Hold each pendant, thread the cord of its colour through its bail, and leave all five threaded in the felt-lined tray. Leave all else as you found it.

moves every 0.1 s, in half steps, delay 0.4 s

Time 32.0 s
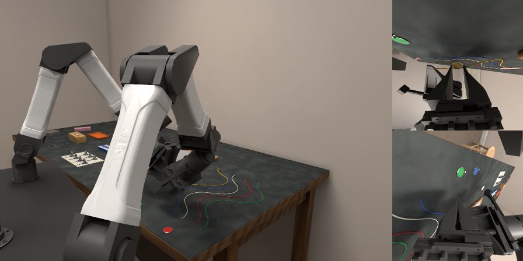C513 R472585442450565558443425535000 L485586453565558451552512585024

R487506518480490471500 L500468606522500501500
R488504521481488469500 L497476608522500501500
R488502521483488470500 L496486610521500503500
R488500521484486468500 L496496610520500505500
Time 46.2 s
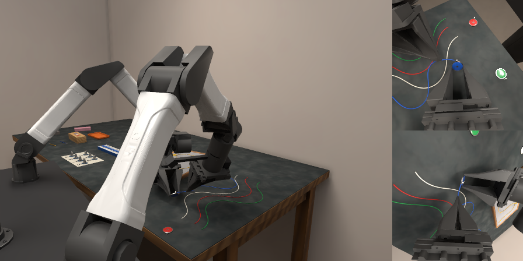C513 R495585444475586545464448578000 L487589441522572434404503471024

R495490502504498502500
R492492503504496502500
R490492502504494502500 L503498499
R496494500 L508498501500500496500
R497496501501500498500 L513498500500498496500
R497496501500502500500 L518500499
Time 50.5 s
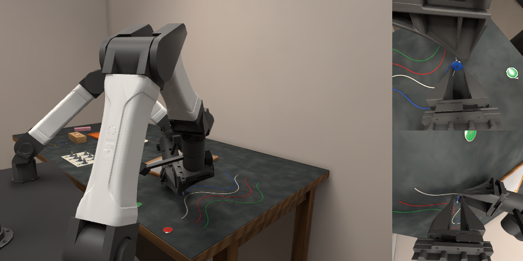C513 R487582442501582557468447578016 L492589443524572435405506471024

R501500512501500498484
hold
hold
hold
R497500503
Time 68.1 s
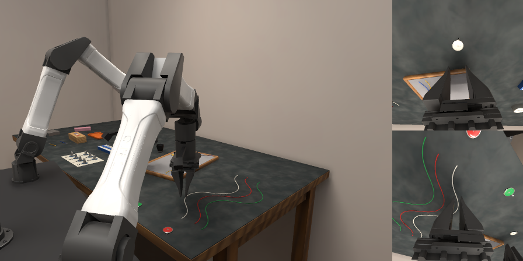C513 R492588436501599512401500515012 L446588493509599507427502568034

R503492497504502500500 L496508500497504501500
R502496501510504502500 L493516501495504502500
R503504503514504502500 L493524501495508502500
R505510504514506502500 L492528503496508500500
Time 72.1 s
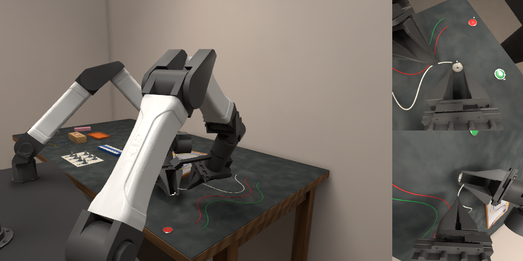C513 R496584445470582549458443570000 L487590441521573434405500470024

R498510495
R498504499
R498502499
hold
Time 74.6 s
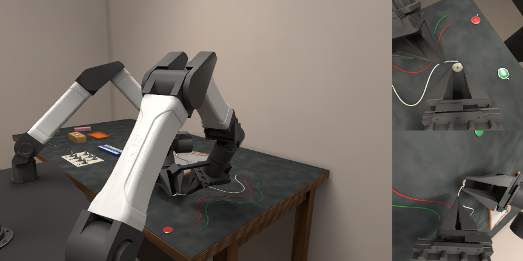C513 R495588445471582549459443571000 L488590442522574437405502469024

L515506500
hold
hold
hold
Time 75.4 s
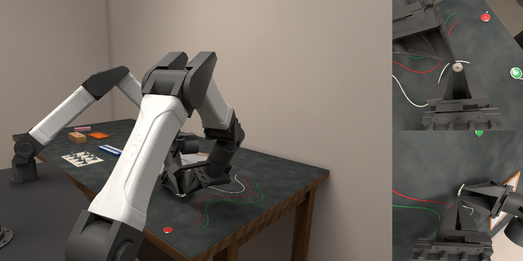C513 R495588445471582549459443571000 L493592443523574437405502469024

R499490493
R500488496
hold
hold
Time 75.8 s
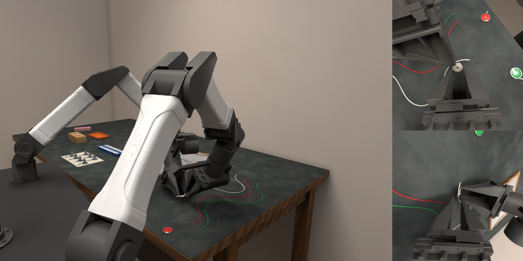C513 R495588444471582550459442571016 L493592443523574437405503469024

R498486499506506496500
R491484496507514490500
R488480488509528484500
R481476485512536479500
R478476486512534479500
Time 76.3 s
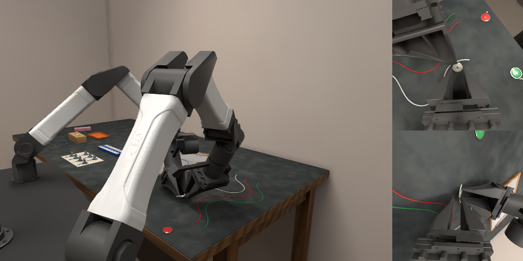C513 R495588444471582549459443571016 L493592443523574437405503469024

R481480489510528483500
R489486495508518488500
R495490498505510494500
hold
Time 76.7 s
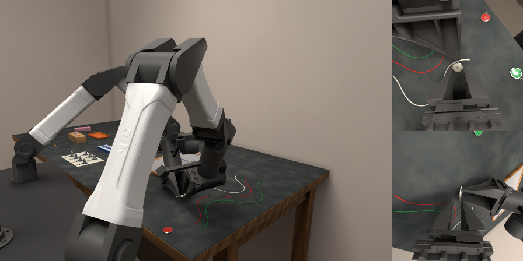C513 R492586441486582556465443575016 L493592443523574437405503469024

hold
R494504504503500499500
R490514508500500500500
R487518514
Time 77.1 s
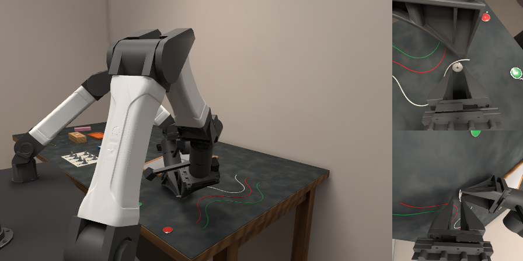C513 R491585440497581559470443576016 L493592443523574437405503469024

R485524518
R490522517500502500500
R493514515
hold
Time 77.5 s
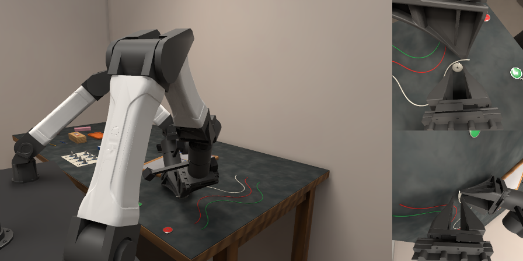C513 R489585441497580559470443576016 L493592443523574437405503469024

hold
R500502509
R500502509501500498484
hold
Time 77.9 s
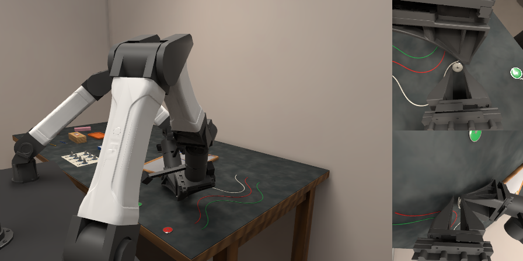C513 R488588442497581559470443577016 L493592443523574437405503469024

hold
hold
R498498505
R492492503503500497500
R484488497
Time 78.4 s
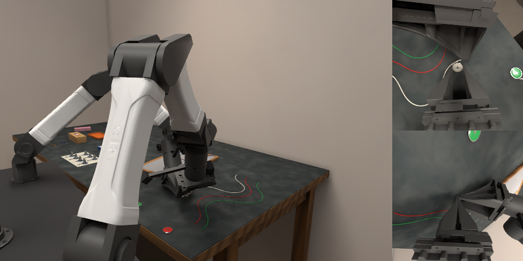C513 R487588442497581559470443576000 L493592443523574437405503469024

R474486490
R468486483
R469488486
R477490492504502500500
R486492496
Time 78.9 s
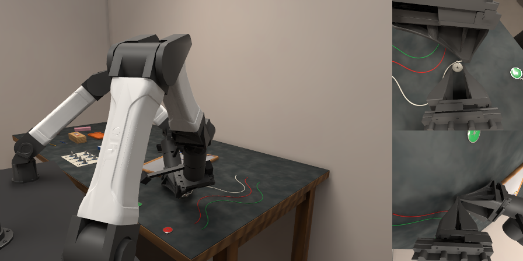C513 R486588442497580559469443576000 L493592443523574437405503469024

hold
hold
hold
R491500509500494496500 L504488524506498501500
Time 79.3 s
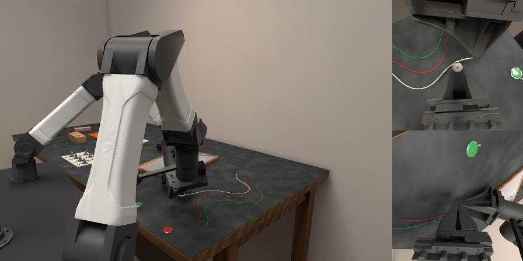C513 R482587440497580559470443576000 L493592443523574437405503469024

R485506518496488494500 L506470553512494497500
R477502531494482489500 L504454588522490495500
R474500543493476486500 L499442618528484495500
R469498548491474485500 L500434636534480493500
R468500547490472484500 L502434641534478493500
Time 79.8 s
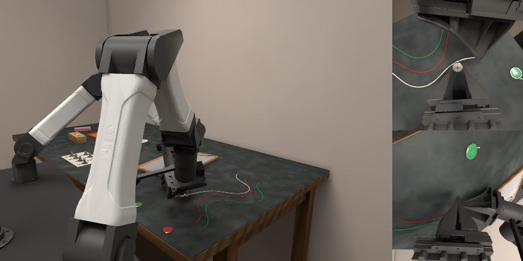C513 R481587439497580559469443576000 L493592444523575437405502469024

R468500547490472484500 L501442643536480494500
R469498545490470482500 L498456644534480498500
R468498547492470483500 L494476644534478502500
R467498549492470483500 L490490647533476504500
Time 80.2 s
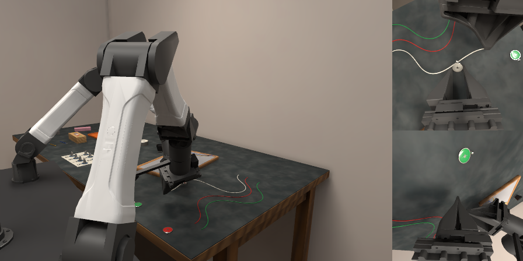C513 R477586446496582557456447573000 L493586460527582450408507462024

R465500548491470485500 L490498647532476506500
R466500546491470485500 L491506645532476508500
R466500546491470485500 L489516644531474510500
R463500547491470485500 L486524645531474510500
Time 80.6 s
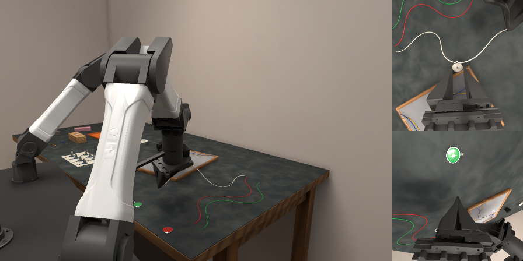C513 R471585454494585552440455566000 L492580484532590470413516453024

R463500547491470485500 L486530645531472510500
R468502547491472485500 L489534644529472509500
R487502562501484489500 L492536643530472507500
R508504578512500497500 L493538640530472507500
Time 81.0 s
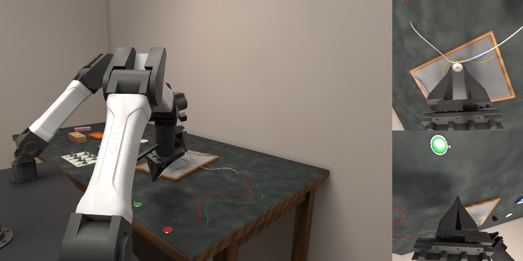C513 R466584462493587549426463556000 L491579509533594493420524445024

R518512581519512502500 L493536618525476507500
R525516571519520506500 L492532589517482506500
R525514551515518507500 L493524554509488504500
hold
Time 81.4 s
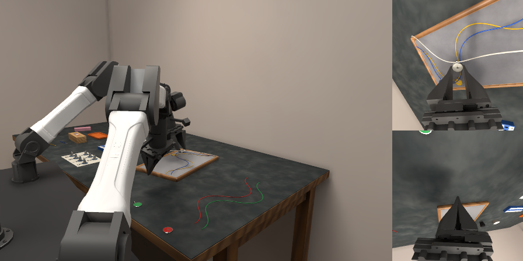C513 R462581472493588547416469545000 L489584532527595514427530438024

hold
hold
hold
hold
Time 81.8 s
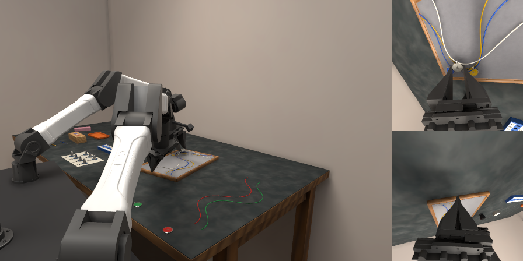C513 R464583484494582556420462547000 L489588548522593528433536435024

hold
hold
hold
hold
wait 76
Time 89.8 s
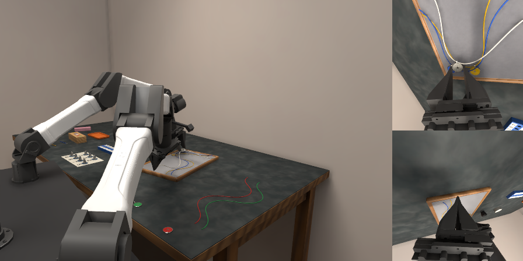C513 R465582485495582558421461548000 L489588549522593529434536435024

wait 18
R494494493 L497522501
R486488478504502500500 L499532497497500503500
R486484467 L496538498
R487474481513506501500 L496540498
R500480529525516507500 L498534499
R519494570533524510500
R528506594534526511500
R536528600526524510500
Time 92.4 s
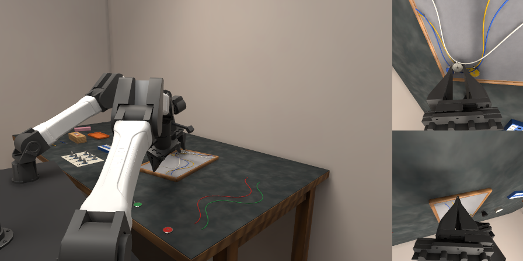C513 R464585481495583556422462549000 L489590548522593528433535434024

R538548590516516507500
R535560569505508504500
R524566535
R514554513495502502512 L496522498497500501507
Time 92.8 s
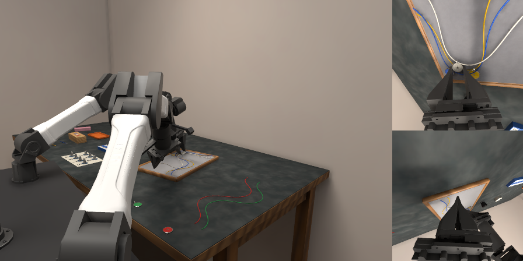C513 R465581489498572570429450550000 L489591548522593529434536434024

R506546496493502501500 L497510497499500502500
R506540483489502499500 L496494494499500502500
R506530468484504497500 L491470496
R504492458487506494500 L492448490499500502503
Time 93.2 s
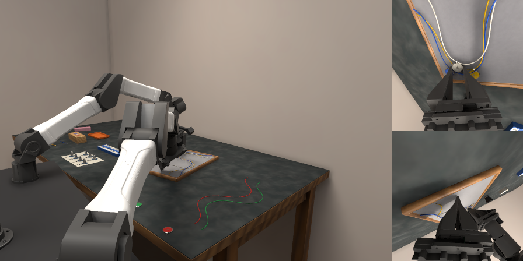C513 R470584504500564577434442548000 L489591549522593529434536435024

R521450439487504490500 L493444481499502502500
R540424422488498483500 L497446479500504500500
R558412406485490475500 L503446451501510498500
R581422390478486470500 L508452411499520497500
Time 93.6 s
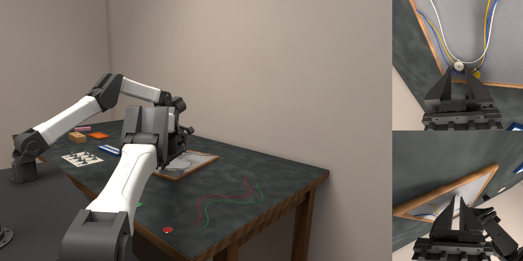C513 R469586504498564577434442547012 L489590549523593530434537435031

R597444375470484469500 L508460372497526501500
R605470366465484471500 L507468349496530505500
R606488359459482475500 L501476338492532507500
R605492361457478478500 L496480335494532508500
